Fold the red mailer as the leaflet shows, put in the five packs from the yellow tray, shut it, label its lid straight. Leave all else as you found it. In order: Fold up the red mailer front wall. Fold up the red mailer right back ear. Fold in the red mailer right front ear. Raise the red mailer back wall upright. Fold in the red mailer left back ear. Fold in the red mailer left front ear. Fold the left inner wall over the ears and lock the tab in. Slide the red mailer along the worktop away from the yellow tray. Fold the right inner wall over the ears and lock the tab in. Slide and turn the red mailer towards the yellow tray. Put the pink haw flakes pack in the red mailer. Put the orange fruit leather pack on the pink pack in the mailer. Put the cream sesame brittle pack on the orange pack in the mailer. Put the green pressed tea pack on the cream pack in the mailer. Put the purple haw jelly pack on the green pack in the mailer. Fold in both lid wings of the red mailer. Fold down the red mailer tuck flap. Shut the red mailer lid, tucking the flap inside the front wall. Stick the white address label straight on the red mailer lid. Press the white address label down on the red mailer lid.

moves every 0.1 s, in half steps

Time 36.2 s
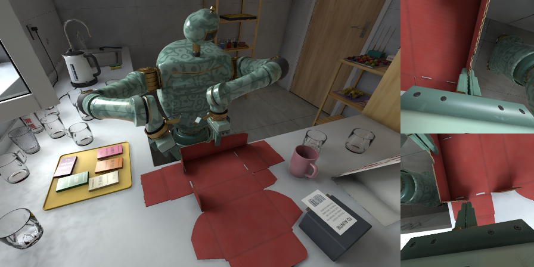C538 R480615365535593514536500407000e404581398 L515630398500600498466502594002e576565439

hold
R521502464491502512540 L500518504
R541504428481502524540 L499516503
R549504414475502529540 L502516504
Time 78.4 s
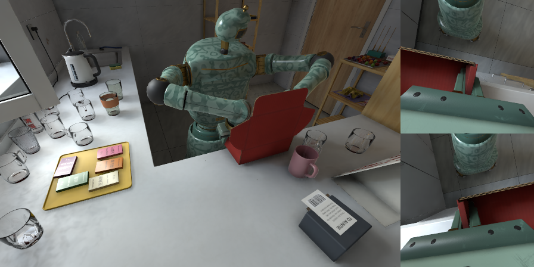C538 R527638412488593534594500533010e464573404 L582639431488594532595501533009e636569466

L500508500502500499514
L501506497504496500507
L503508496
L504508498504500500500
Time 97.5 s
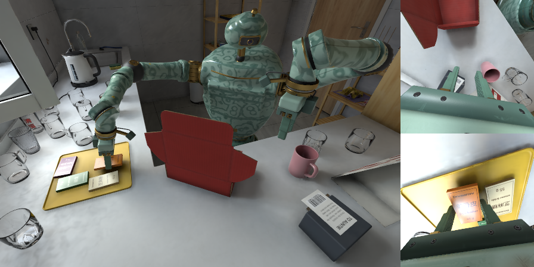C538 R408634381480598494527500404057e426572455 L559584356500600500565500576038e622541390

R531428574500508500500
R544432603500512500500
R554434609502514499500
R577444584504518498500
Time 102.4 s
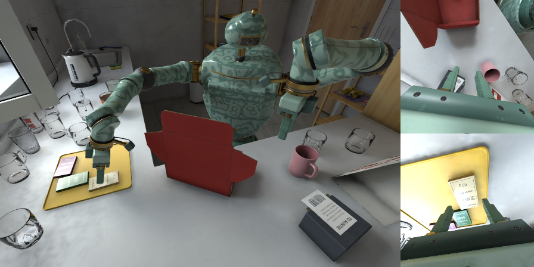C538 R409630360469594488536500407068e442574437 L559584356500600500565500576038e622541390

hold
hold
hold
R500502500
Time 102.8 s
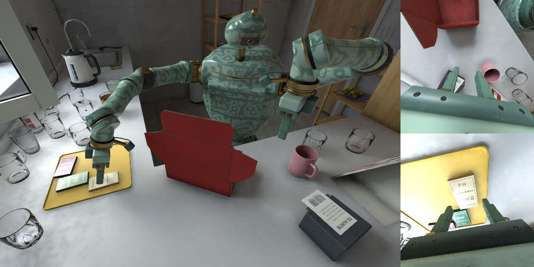C538 R409630360469594488536500407068e442574437 L559584356500600500565500576038e622541390

R499518503
R500534504
R500534504
R501524502500498500500
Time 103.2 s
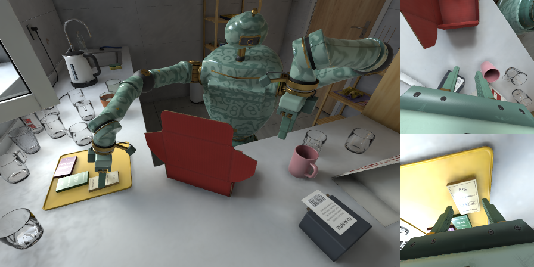C538 R409635360468594488536500407068e441577437 L559584356500600500565500576038e622541390

R501520502
R501518502
R499512503
hold
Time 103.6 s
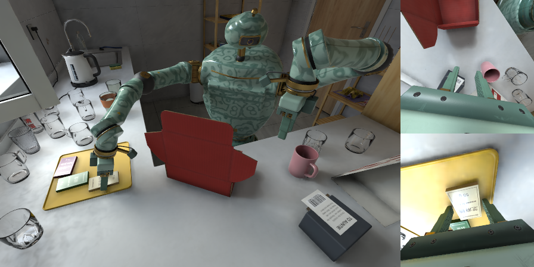C538 R409639360469594488537500407068e440579437 L559584356500600500565500576038e622541390

hold
hold
R500498500498500501460
R500498500498500501460
R501498502500500500460
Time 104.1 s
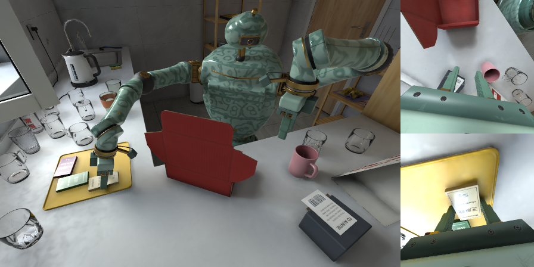C538 R409639360468594487537500407057e440578438 L559584356500600500565500576038e622541390

R501498502500500500490
R503498501500500500490
R500498500500500500490
R501482502
R503456505
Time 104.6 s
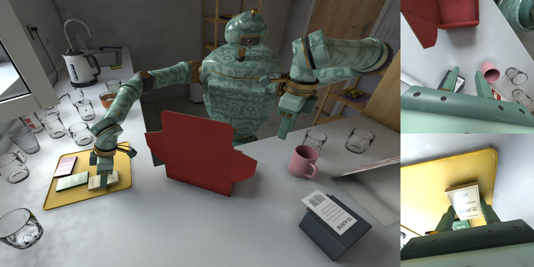C538 R409637360468594487537500407057e440578438 L559584356500600500565500576038e622541390

R510442527500502500500
R524448562500504500500
R533458591500506500500
R540460608502508499500
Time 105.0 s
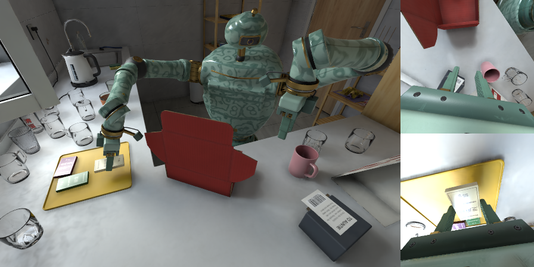C538 R414627374467594487534499406057e431567450 L559583356500600500565500576038e622541390

R546460616502508499500
R549458621502510499500
R553460612504512498500
R575466585504518498500
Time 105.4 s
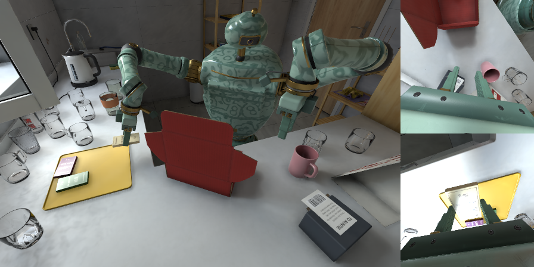C538 R425619397467594490527499404057e423559469 L559583356500600500565500576038e622541390

R599472549503524501500
R613482503503530501500
R620492470502534499500
R620498454502534499500
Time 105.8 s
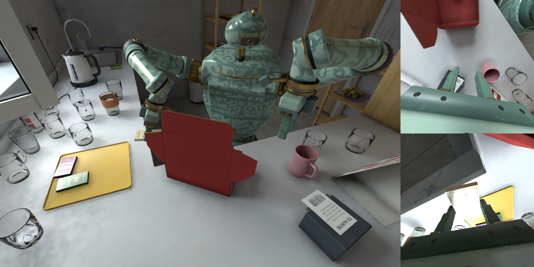C538 R449616396466594498505500400057e430553461 L559584356500600500565500576038e622541390

R621496451500532500500
R621494451499532498500
R624496452499534498500e590510413
R624496452500534500500e600516417
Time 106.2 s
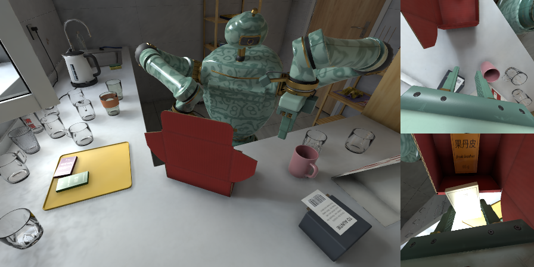C538 R474615385467594507481501402057e448552441 L559583356500600500565500576038e622541390

R618504453498530501500
R596530462497524499500
R568558475497518499500
R534576487
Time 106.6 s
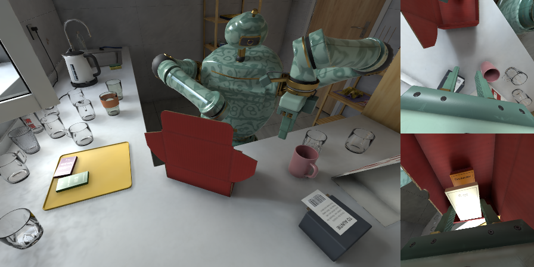C538 R492623378468594512465500406057e466559428 L559583356500600500565500576038e622541390

R509578495
R500560500499500498500
R501534502
R501514502
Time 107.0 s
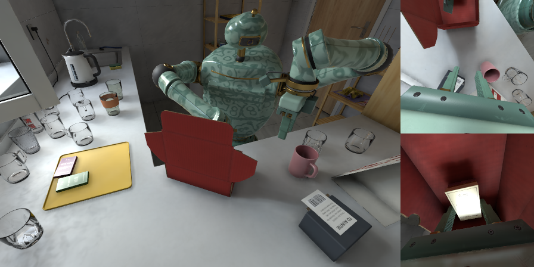C538 R492634377468594512465500406057e465567425 L559583356500600500565500576038e622541390

hold
hold
hold
hold
R499500503501500502514
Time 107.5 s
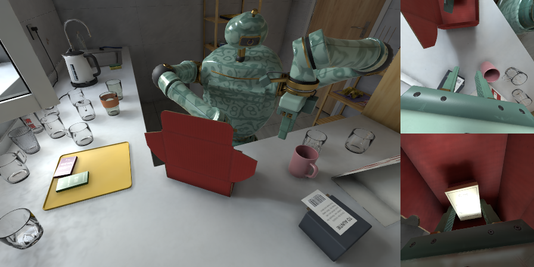C538 R492634377468594512465500406060e465567425 L559584356500600500565500576038e622542390

R501500502501500502511
R500498500
hold
R499486503
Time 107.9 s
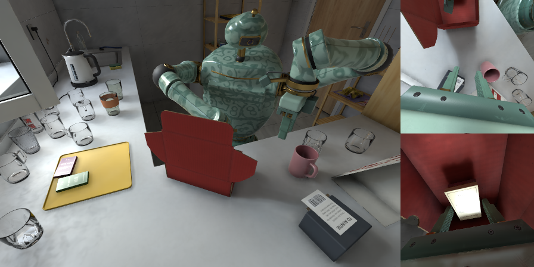C538 R492634377468594512465500406068e466567425 L559584356500600500565500576038e622542390

R494440510
R481398519500498500500
R445404534499492503500
R414438546501484506500
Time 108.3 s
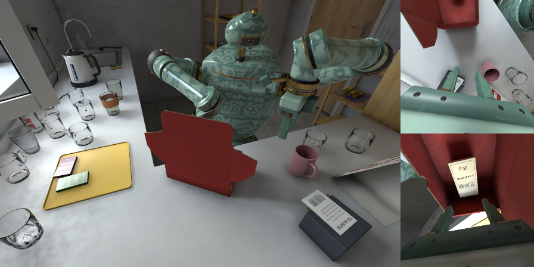C538 R485617382466594510469499405068e461556431 L559583356500600500565500576038e622541390

R387472552503478510500
R376492553503476510500
R375502556503476510500e414490576
R374502556502476512500e415500582
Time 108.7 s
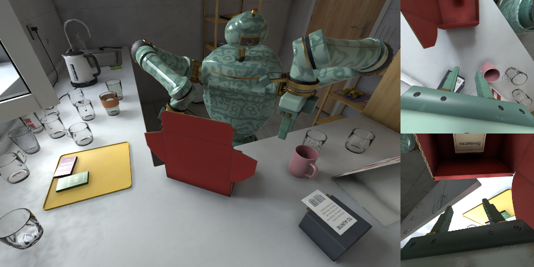C538 R459615394458591505486499401068e444551446 L559583356500600500565500576038e622541390

R371502556502474512500e425498588
R371506551504474512500
R369508532503474510500
R375512504502474508500e452532558
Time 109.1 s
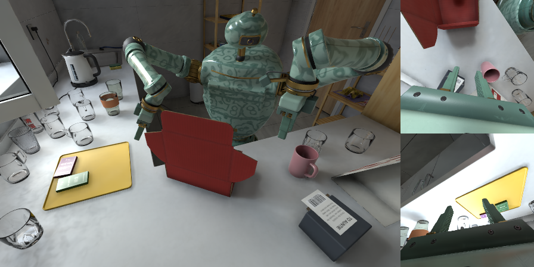C538 R432617402452588497505499400068e429551464 L559583356500600500565500576038e622541390

R384518462501476506500e466546521
R396526429499480503500
R403528409499480503500
R405526403499480503500
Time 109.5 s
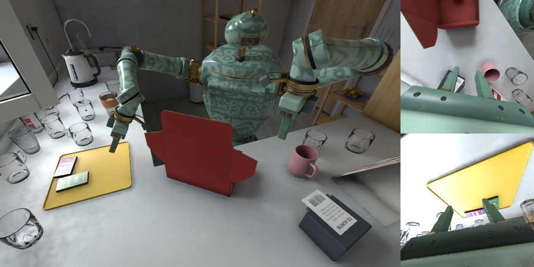C538 R410622387451587491520500402068e425560464 L559583356500600500565500576038e622541390

R407526402498482501500
R410526405498482501500
R423524416498482501500
R435520430496486502500
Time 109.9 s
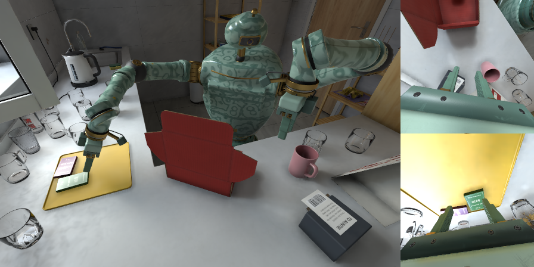C538 R393627369454587485531501405068e431570449 L559584356500600500565500576038e622541390

R443516440496488502500
R464510463
R487504484499496503500
hold
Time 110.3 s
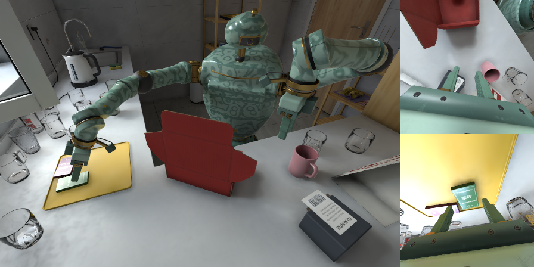C538 R387629362454587483535500406068e438578439 L559584356500600500565500576038e622541390

hold
hold
hold
hold
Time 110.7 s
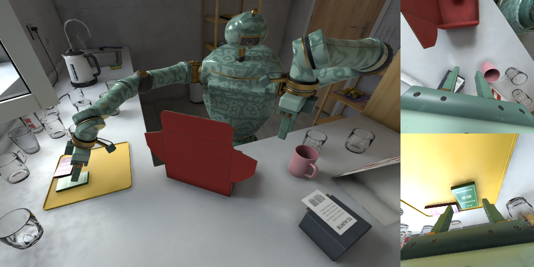C538 R387629362453587483535500406068e438578439 L559584356500600500565500576038e622541390

R499520503500498500500
R497540504500496500500
R497540504
R498526501
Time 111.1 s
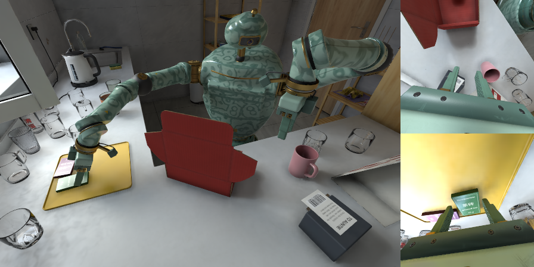C538 R386636362454587482537500407068e437581440 L559584356500600500565500576038e622541390

R501518502
R501518502
R501512502
hold
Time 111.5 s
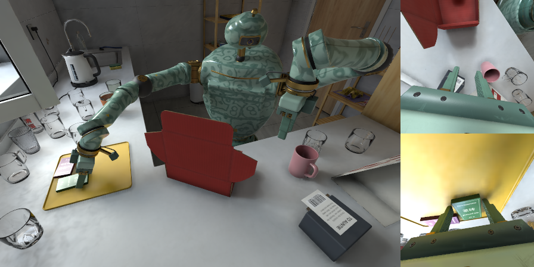C538 R386639363453587482537500407068e437583440 L559584356500600500565500576038e622541390

hold
hold
R500498500500500500460
R500498500500500500460
R501498502500500500460
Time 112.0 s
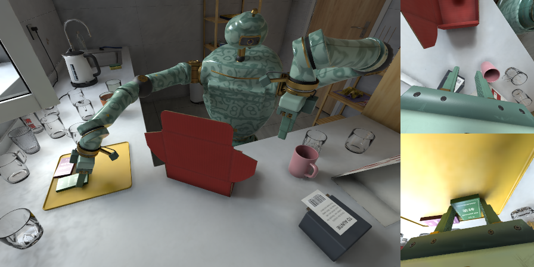C538 R386639362454587482537500407057e437583440 L559584356500600500565500576038e622541390

R501498502500500500490
R499498503500500500490
R501498502500500500490
R501494502
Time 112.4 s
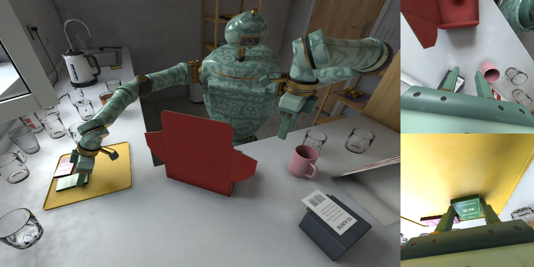C538 R386639363454587482537500407057e437583440 L559584356500600500565500576038e622541390

R506468506
R512442514498502501500
R534442538498508501500
R559462564500512500500
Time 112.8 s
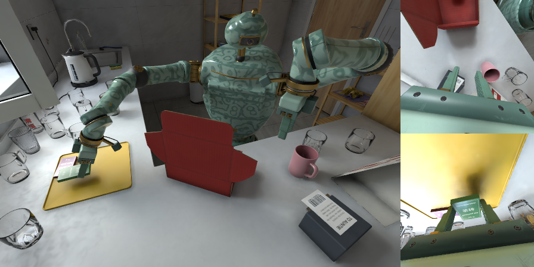C538 R391629368452586483534500406057e433575446 L559583356500600500565500576038e622541390

R573472581502516499500
R583470592502518499500
R594466599502520499500
R596464603504520498500
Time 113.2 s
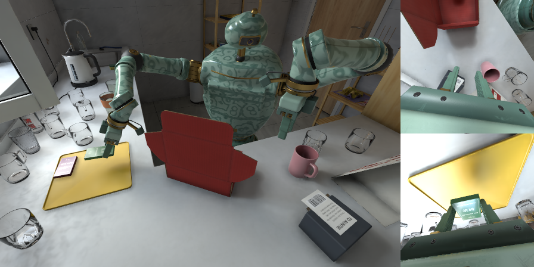C538 R410623386450586488522499402057e425563461 L559583356500600500565500576038e622541390

R600466601504520498500
R604468592502522499500
R613472567502524499500
R623480522502526499500
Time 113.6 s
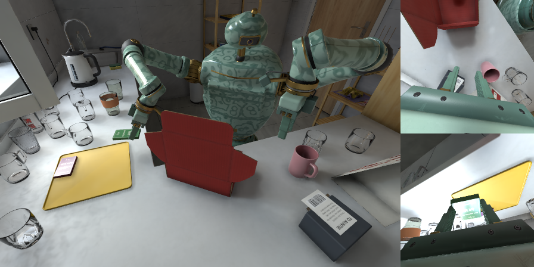C538 R433617402450586496506499400057e426554468 L559583356500600500565500576038e622541390

R632488479502526499500
R632494454502524499500
R632496445502524499500
R633496442500524500500
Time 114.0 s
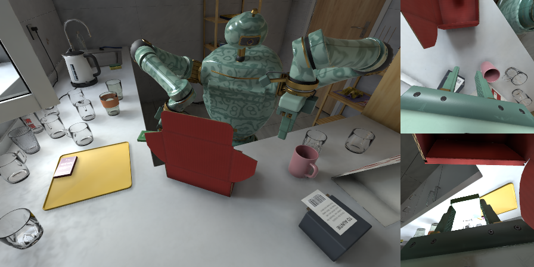C538 R460615393450586507488500401057e442550447 L559583356500600500565500576038e622541390

R633496442499524498500e606516409
R633496442499522498500
R629502444499522498500
R626512446500522500500
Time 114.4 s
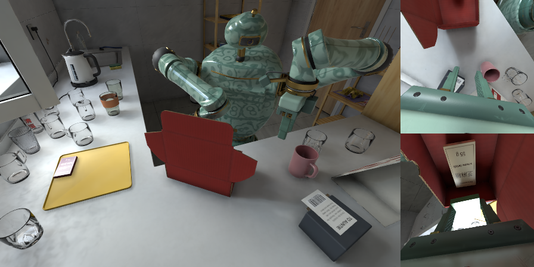C538 R486615380452586515471501404057e467554430 L559583356500600500565500576038e622541390

R603534456498518501500
R559566475
R525578491497502499500
R506562499
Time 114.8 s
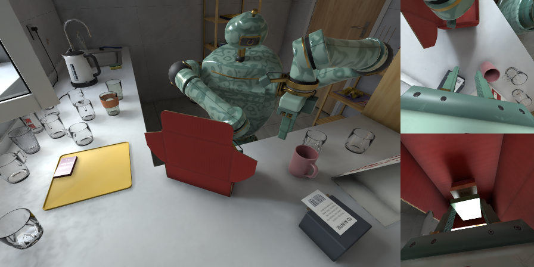C538 R497628375453586518465500406057e481564422 L559584356500600500565500576038e622541390

R503534501499500498500
R501514502
hold
hold
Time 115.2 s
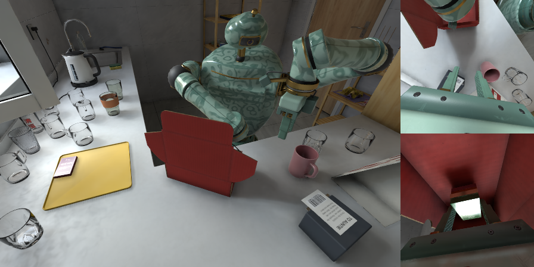C538 R497631375453587517465500406057e481567422 L559583356500600500565500576038e622541390

R501500502500500500523
hold
hold
hold
R499496503
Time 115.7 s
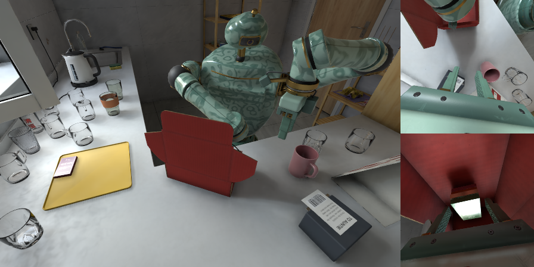C538 R497631375453587517465500406080e481567422 L559584356500600500565500576038e622541390

R491456509
R481408519
R447408533499494503500e445432536
R409446546501486506500
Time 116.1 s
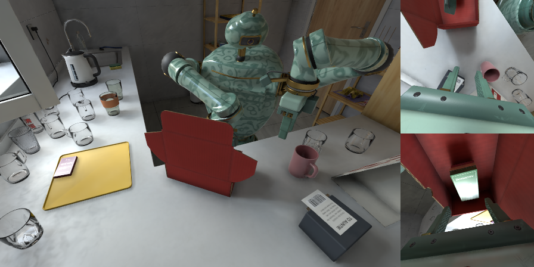C538 R490616381452586515468499405080e475557426 L559583356500600500565500576038e622541390

R382478552504482507500
R376494553504480507500
R374500554502480508500
R375502556502480508500
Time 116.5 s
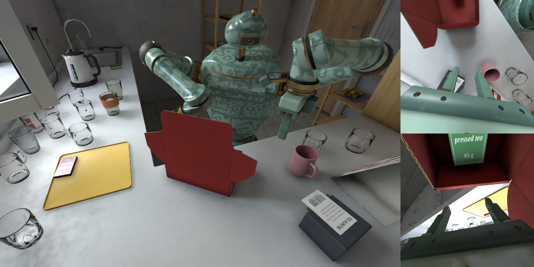C538 R464615392445583509482499402080e453550439 L559584356500600500565500576038e622541390

R375502556502480508500e408494579
R374502554502480508500
R373504548502480508500
R371506540502480508500
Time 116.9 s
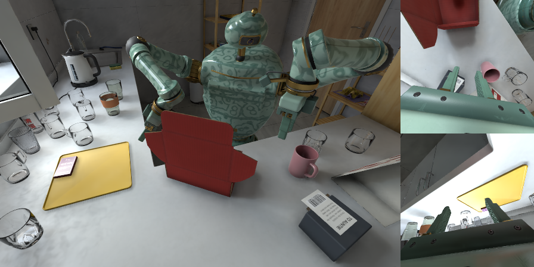C538 R438616402440580501498499400080e435549457 L559583356500600500565500576038e622541390

R372510514501482506500
R373516487500484504500
R374520463501484502500
R377522453501486502500
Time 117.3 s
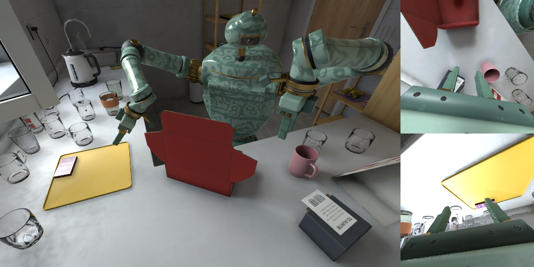C538 R411620398439579495509500400080e426555468 L559584356500600500565500576038e622541390

R377522448498486501500
R376522446498484501500
R377522448498484501500
R379522447499486503500
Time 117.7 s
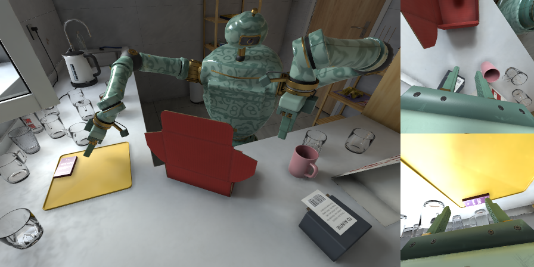C538 R385625388440580489519500402080e423564465 L559583356500600500565500576038e622541390

R383520447498486501500
R387520450498486501500
R415514464496488502500
R462506484497494504500
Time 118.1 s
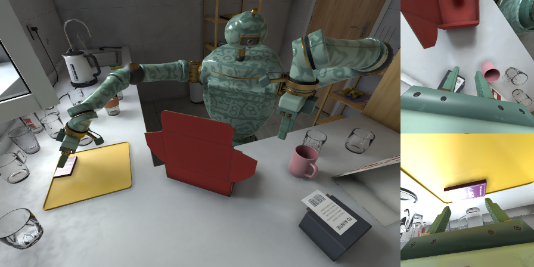C538 R365629379442580484527500404080e426575454 L559584356500600500565500576038e622541390

hold
hold
R498500501
hold
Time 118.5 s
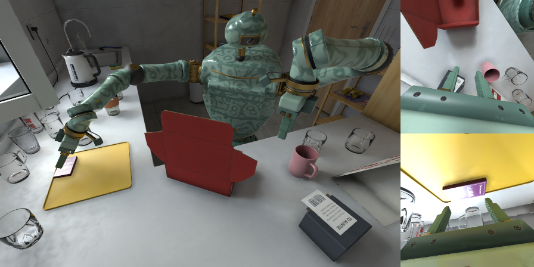C538 R365629379441579483527500404080e426575454 L559584356500600500565500576038e622541390

R500498500500500500530
R500504500
R500516500500502500500
R498524501
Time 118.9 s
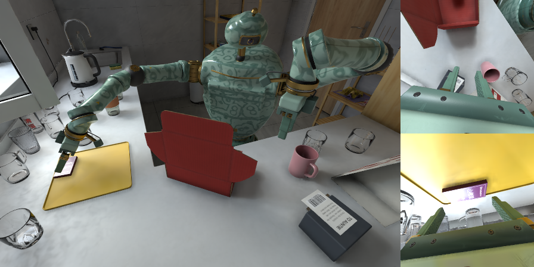C538 R365631379441579484526500404110e426576453 L559583356500600500565500576038e622541390

R498524501500502500500
R500522500
R500520500
R501520502
